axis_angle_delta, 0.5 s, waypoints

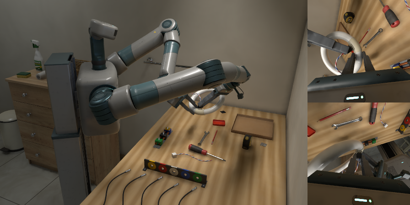R 576 26 968, -59 37 -72, -75 -58 32, 19. L 544 50 927, 67 17 -72, -68 -22 -70, 29. Base. Camera 96 -1220 1553, 16 90 -40, 98 -18 -1

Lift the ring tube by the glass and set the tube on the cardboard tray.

right position: -0.2 -0.9 -1.9; rotation: 0.43 0.85 0.31 2.5; gripper: 0.0
left position: 0.2 0.2 0.5; rotation: -0.25 -0.69 0.69 1.8; gripper: 0.0
base: 0.0 0.0 0.0
